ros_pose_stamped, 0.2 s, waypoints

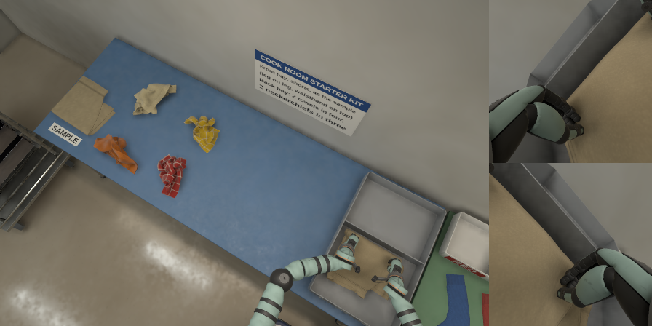R 697 -144 30, 14 0 -99, 99 -1 14, 4, tips 12 31 104, 18 47 106, 4 48 105. L 700 53 30, 14 0 -99, -99 7 -14, 4, tips 13 -31 104, 18 -47 105, 3 -48 105. Base. Camera 286 338 1707, 28 19 -94, 50 -86 -2
right_pose: {position: {x: 0.6969, y: -0.1439, z: 0.0298}, orientation: {x: 0.710, y: 0.700, z: 0.047, w: 0.049}}
right_gripper: {position: 0.0041}
right_thumb: {thumb_x: 0.0124, thumb_y: 0.0308, thumb_z: 0.1043}
right_index: {index_x: 0.0180, index_y: 0.0474, index_z: 0.1055}
right_middle: {middle_x: 0.0035, middle_y: 0.0475, middle_z: 0.1052}
left_pose: {position: {x: 0.7003, y: 0.0530, z: 0.0303}, orientation: {x: -0.682, y: 0.728, z: -0.049, w: 0.049}}
left_gripper: {position: 0.0042}
left_thumb: {thumb_x: 0.0128, thumb_y: -0.0308, thumb_z: 0.1044}
left_index: {index_x: 0.0176, index_y: -0.0474, index_z: 0.1050}
left_middle: {middle_x: 0.0034, middle_y: -0.0476, middle_z: 0.1051}
base: {forward: 0.0000, left: 0.0000, turn_left: 0.000}

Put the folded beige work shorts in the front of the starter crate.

right_pose: {position: {x: 0.7094, y: -0.1435, z: 0.0268}, orientation: {x: 0.711, y: 0.700, z: 0.047, w: 0.050}}
right_gripper: {position: 0.0035}
right_thumb: {thumb_x: 0.0124, thumb_y: 0.0313, thumb_z: 0.1048}
right_index: {index_x: 0.0178, index_y: 0.0475, index_z: 0.1059}
right_middle: {middle_x: 0.0035, middle_y: 0.0480, middle_z: 0.1047}
left_pose: {position: {x: 0.7134, y: 0.0530, z: 0.0272}, orientation: {x: -0.682, y: 0.728, z: -0.050, w: 0.050}}
left_gripper: {position: 0.0036}
left_thumb: {thumb_x: 0.0128, thumb_y: -0.0303, thumb_z: 0.1042}
left_index: {index_x: 0.0174, index_y: -0.0474, index_z: 0.1054}
left_middle: {middle_x: 0.0035, middle_y: -0.0476, middle_z: 0.1049}
base: {forward: 0.0000, left: -0.0007, turn_left: 0.000}
